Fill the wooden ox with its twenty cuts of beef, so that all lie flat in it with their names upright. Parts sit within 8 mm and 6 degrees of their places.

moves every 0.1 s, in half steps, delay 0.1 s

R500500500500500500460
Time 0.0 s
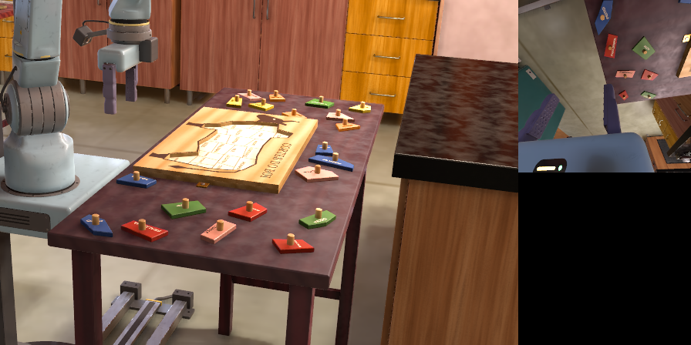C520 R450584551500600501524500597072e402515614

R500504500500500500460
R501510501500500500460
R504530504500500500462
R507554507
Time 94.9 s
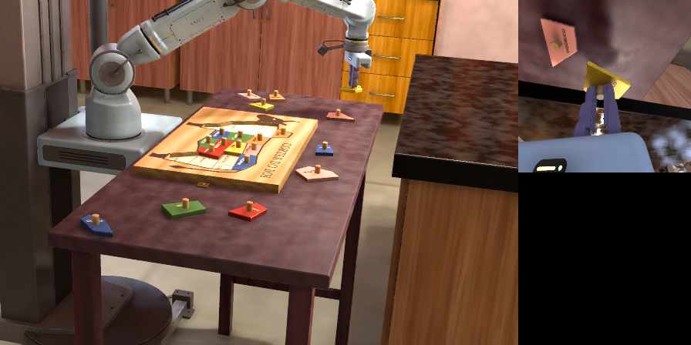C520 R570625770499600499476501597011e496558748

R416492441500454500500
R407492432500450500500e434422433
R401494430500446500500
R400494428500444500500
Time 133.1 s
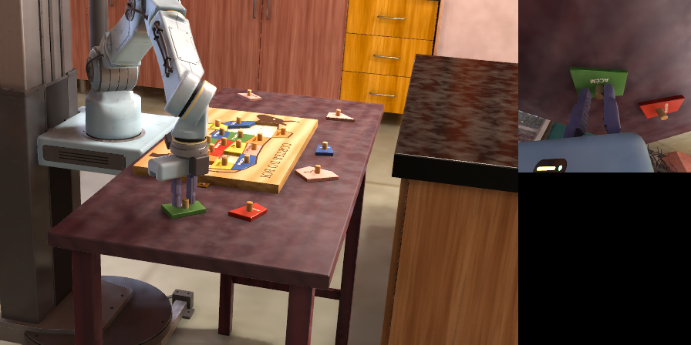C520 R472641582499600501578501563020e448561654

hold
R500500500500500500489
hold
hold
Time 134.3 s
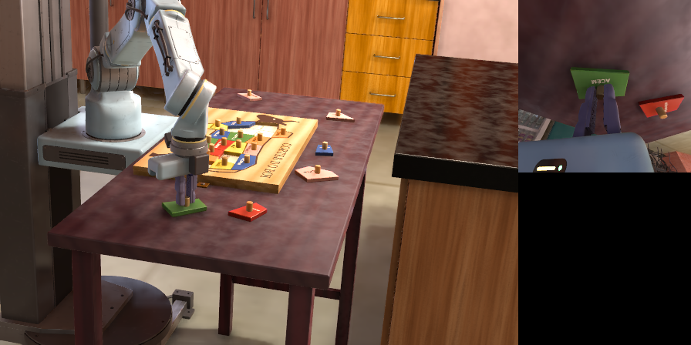C520 R472639582499600501578500563011e448561654

R503438511
R512442534500494500500
R521454559500488500500
R528472586501484501500
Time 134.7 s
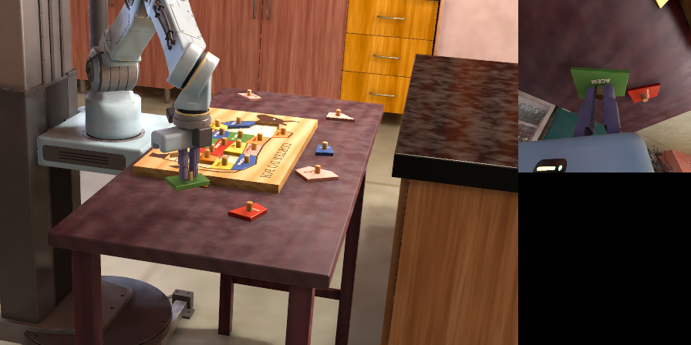C520 R474627587499600500576500565011e447554658

R533484604501480501500
R537492611500478500500
R539492612500478500500
R537494614500478500500
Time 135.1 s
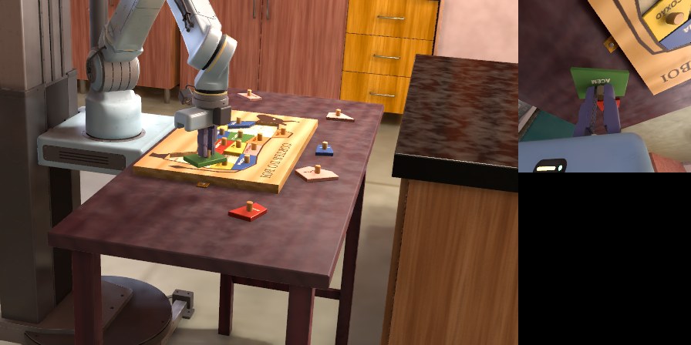C520 R481624609499600500565500576011e448540672

R539494615500478500500
R536496613500480500500
R536498613501480501500
R537498614501478501500
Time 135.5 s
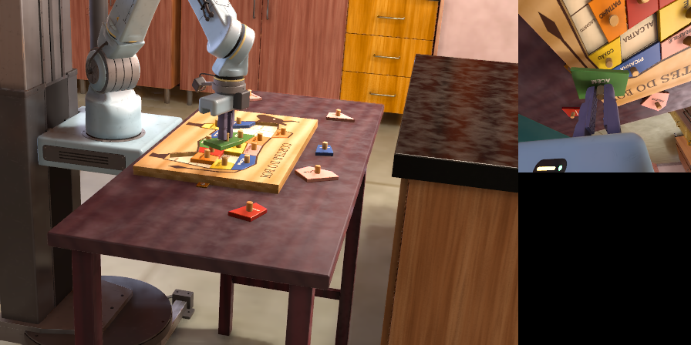C520 R489623634499600500552501585011e448530687

R539500612500478500500
R537502614500478500500
R537504614500478500500
R536504613500480500500
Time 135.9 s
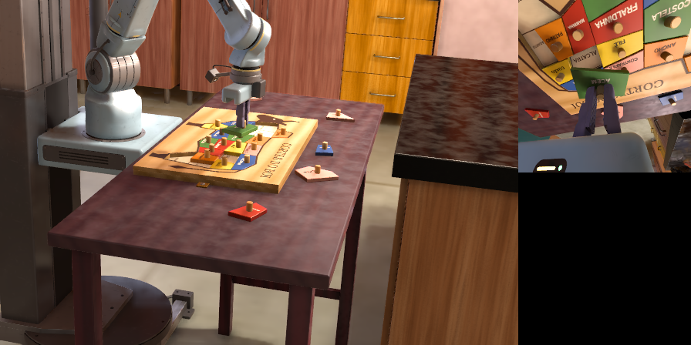C520 R497623659499600500537501593011e449524700

R536504613503480500500
R536508615503478500500
R536510613500478500500
R531514600500482500500
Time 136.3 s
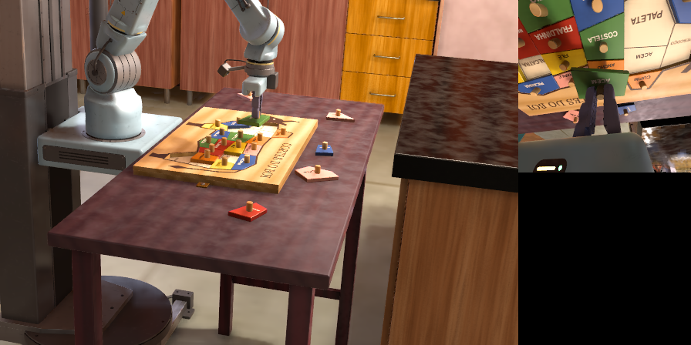C520 R505625683499600500522500598011e450521710

R527522582500484500500
R518532553500490500500
R510536530
R504530510501498499500
